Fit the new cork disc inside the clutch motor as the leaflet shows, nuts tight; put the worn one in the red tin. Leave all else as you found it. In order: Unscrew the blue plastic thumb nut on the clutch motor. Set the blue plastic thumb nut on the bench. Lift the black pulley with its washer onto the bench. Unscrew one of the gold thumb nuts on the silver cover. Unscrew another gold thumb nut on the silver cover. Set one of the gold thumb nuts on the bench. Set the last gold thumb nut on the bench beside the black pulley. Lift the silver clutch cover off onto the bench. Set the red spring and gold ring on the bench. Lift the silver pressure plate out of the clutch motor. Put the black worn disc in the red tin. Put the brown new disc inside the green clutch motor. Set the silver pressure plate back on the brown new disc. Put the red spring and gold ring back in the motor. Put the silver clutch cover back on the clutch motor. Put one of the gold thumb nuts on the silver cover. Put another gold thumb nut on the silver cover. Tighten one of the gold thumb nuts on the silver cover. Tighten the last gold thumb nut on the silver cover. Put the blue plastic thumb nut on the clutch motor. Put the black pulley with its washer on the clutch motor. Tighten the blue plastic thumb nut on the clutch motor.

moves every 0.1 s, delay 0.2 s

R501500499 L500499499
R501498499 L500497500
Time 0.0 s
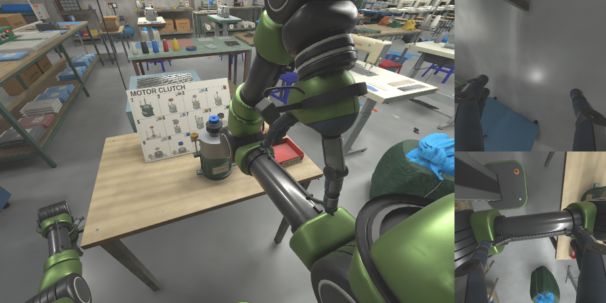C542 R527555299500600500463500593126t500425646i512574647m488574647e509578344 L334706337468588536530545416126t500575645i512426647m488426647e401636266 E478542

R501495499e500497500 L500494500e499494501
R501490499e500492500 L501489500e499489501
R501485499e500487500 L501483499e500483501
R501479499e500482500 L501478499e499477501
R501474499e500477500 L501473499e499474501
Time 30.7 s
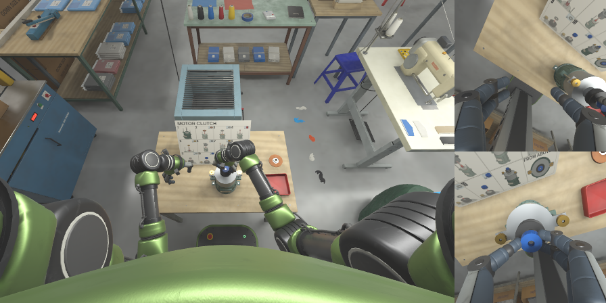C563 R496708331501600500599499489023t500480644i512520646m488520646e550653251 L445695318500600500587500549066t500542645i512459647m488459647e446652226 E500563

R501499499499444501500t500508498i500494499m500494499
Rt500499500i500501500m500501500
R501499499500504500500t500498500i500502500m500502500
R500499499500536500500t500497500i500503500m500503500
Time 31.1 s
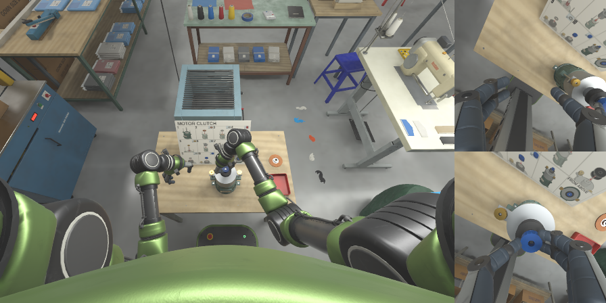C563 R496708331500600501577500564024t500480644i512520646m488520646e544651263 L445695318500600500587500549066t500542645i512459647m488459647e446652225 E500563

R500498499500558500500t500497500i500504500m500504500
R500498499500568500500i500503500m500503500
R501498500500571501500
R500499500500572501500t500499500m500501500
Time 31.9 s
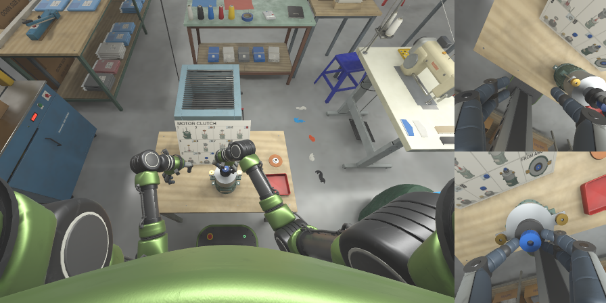C563 R496708331501600499594499466034t500474645i512525646m488525646e550653248 L445695318500600500587500549066t500542645i512459647m488459647e446652226 E500563

Ri500496500
R500501499t500505500i500495500m500494500
R500500498500488500500t500505500i500499500m500499500
R500500498500467500500t500503500
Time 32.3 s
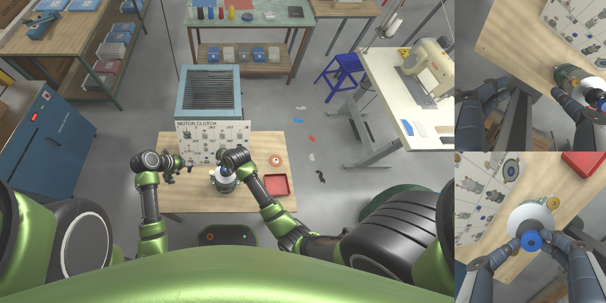C563 R496708332500600500567500426029t500477646i512523647m488523647e552654245 L445695318500600500587500549066t500542645i512459647m488459647e446652226 E500563

R500500498500447500500t500507497i500493498m500493498
R500500498500435500500t500516493i500487495m500487495
R500500498500430501500t500522490i500483493m500482493
R500499498500428501500t500521491i500484494m500484494
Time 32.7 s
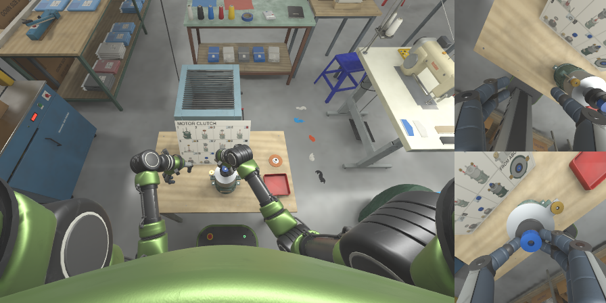C563 R496708331501600499585499447026t500478646i512522647m488521647e551654246 L445695318500600500587500549066t500542645i512459647m488459647e446652226 E500563

R500499498500427501500i500485495
R501499498500427501500
R501499499500437501500
R501499499499459501500
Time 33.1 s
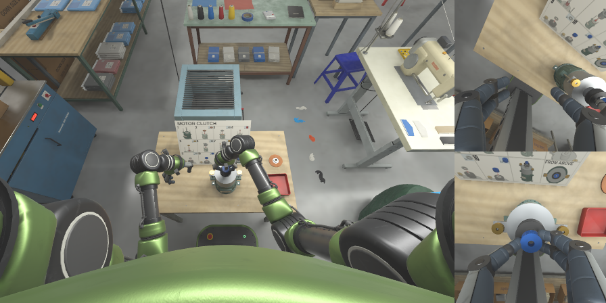C563 R496708331501600500597499525023t500480645i512520646m488519646e547653256 L445695318500600500587500549066t500542645i512459647m488459647e446652225 E500563

R500499499
hold
hold
hold
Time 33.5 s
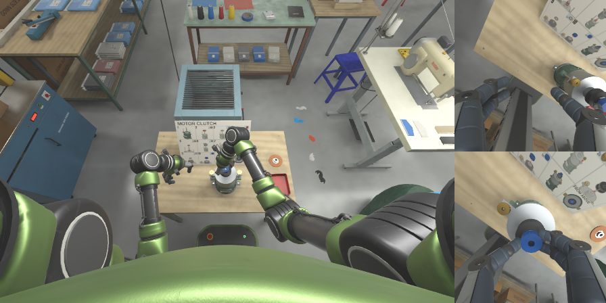C563 R496708330500600500569500572023t500480645i512520646m488519646e544651264 L445695318500600500587500549066t500542645i512459647m488459647e446652225 E500563

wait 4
R500499500
hold
hold
Rt500511496i500491497m500491497
R500498499500505500500t500501500i500499500m500499500
R500498500500524500500t500499500i500501500m500501500
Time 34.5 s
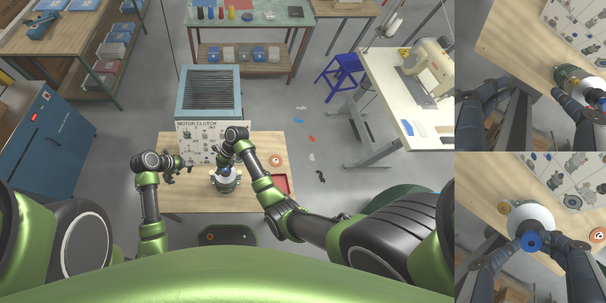C563 R496708331500600500568500573023t500480645i512520646m488519646e543651265 L445695318500600500587500549066t500542645i512459647m488459647e446652226 E500563

R500498500500546500500t500498500i500503500m500502500
R500498500500563500500t500497500i500504500m500503500
R500498499501570501500t500497500i500504500m500504500
R500498499501571501500
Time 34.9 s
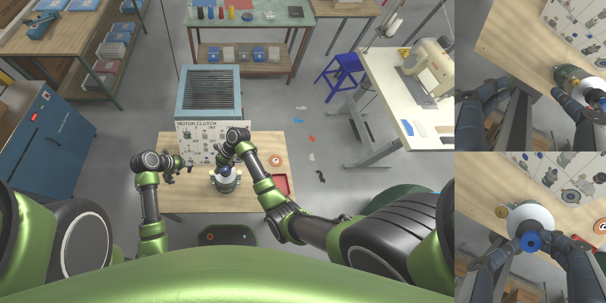C563 R496708331501600500582500557028t500477645i512522646m488522647e545651262 L445695318500600500587500549066t500542645i512459647m488459647e446652225 E500563

R500499498501571501500t500498500m500503500
R500499499501570501500t500498500i500501500
R500500499501567501500t500502500i500498500m500497500
R499500500501549501500t500504500i500496500m500495500
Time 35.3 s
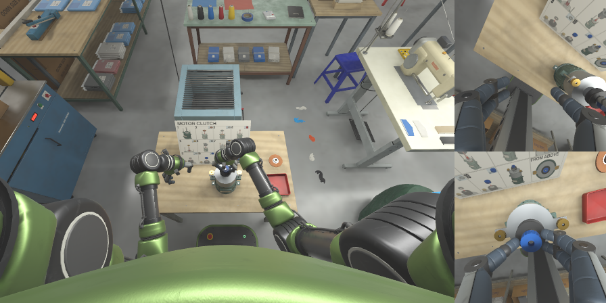C563 R496707331501600500598499480034t500474645i512525646m488525647e550653250 L445695318500600500587500549066t500542645i512459647m488459647e446652226 E500563

Rm500495500
R499500499t500504500i500496500m500495500
R500500499500501500500t500504500i500501500m500499500
R500500499500483500500t500504500i500501500
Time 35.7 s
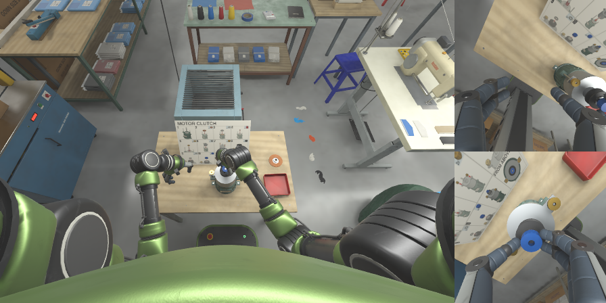C563 R496708332500600500568500427029t500477645i512523646m488523647e552654245 L445695318500600500587500549066t500542645i512459647m488459647e446652226 E500563

R500500498500462500500t500502500i500498500m500497499
R500500498500443500500t500509497i500490498m500490497
R500500498500433500500t500516493i500486496m500485495
R500500499500428501500t500521491i500485495m500483494
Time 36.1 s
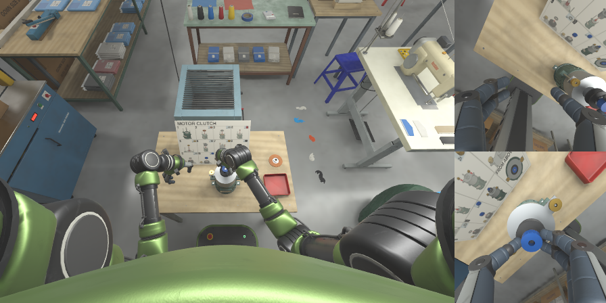C563 R496708331500600500578499437027t500479646i512523646m488522647e552654245 L445695318500600500587500549066t500542645i512459647m488459647e446652226 E500563

R500500499500427501500t500520491
R501499499500427501500i500485495m500483494
R501499499500428501500t500518493i500486496m500485495
R501499499499444501500t500508497i500494498m500493498
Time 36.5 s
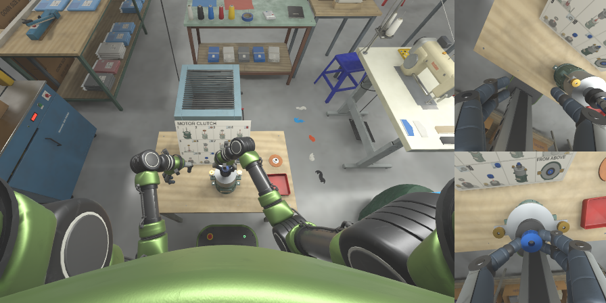C563 R496708331501600500599499510023t500480645i512520646m488520646e548653254 L445695318500600500587500549066t500542645i512459647m488459647e446652226 E500563

Rt500499500i500501500m500501500
R500499500500503500500t500498500i500502500m500502500
R500498500500535499500t500497500i500503500m500503500
R500498500500558500500t500497500i500504500m500504500
